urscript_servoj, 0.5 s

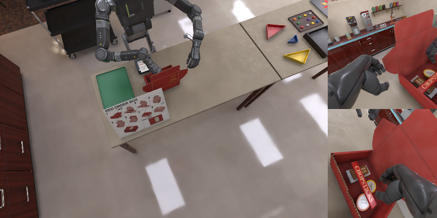R joints 57 27 -68 100 37 -69 34, 509 -36 123, 7 -4 -100, 85 52 3, 30, tips 15 24 124, 21 69 125, 4 69 125, -12 70 122, -27 72 109. L joints 37 47 -32 96 70 -48 14, 555 209 179, 13 -47 -87, -93 24 -27, 30, tips 15 -24 124, 21 -69 125, 4 -69 125, -12 -69 121, -27 -72 109. Torso joints 350. Base. Camera 1213 -251 1309, -33 11 -94, 41 91 -3
servoj([1.0002, 0.4775, -1.1783, 1.7442, 0.6492, -1.2050, 0.5950]) # right
rq_move(176) # right
set_thumb([0.015, 0.024, 0.124]) # right
set_index([0.021, 0.069, 0.125]) # right
set_middle([0.004, 0.069, 0.125]) # right
set_ring([-0.012, 0.070, 0.122]) # right
set_little([-0.027, 0.072, 0.109]) # right
servoj([0.6390, 0.8166, -0.5554, 1.6720, 1.2179, -0.8345, 0.2407]) # left
rq_move(176) # left
set_thumb([0.015, -0.024, 0.124]) # left
set_index([0.021, -0.069, 0.125]) # left
set_middle([0.004, -0.069, 0.125]) # left
set_ring([-0.012, -0.069, 0.121]) # left
set_little([-0.027, -0.072, 0.109]) # left
set_torso([0.350])
set_base([0.000, 0.000, 0.0000])

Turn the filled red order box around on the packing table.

servoj([1.0400, 0.6034, -1.1942, 1.7071, 0.9569, -1.0021, 0.1009]) # right
rq_move(175) # right
set_ring([-0.012, 0.069, 0.122]) # right
servoj([0.7171, 0.7999, -0.6431, 1.6359, 1.4361, -0.9669, -0.3455]) # left
set_little([-0.028, -0.072, 0.109]) # left
set_base([0.000, 0.000, -0.0001])
